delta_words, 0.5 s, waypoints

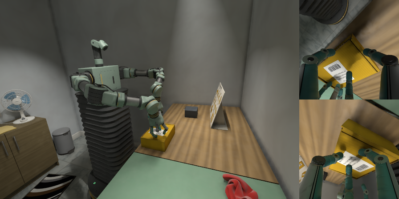R 35 459 809, 20 93 32, -87 2 50, 42, tips 0 -25 146, 33 16 149, -21 12 147. L 23 449 968, -4 100 -6, 58 7 81, 79, tips 0 48 147, 41 -24 146, -41 -23 146. Base. Camera 561, -2 28 96, 100 7 0

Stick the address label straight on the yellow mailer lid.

R left 6 down 8 away 55 tipnear 19 ccw 3 tipleft 10 open 7t500499500i503507500m499501500 L right 38 up 55 away 109 tipaway 0 open 1t500501500i501500500m499500500 B500500499
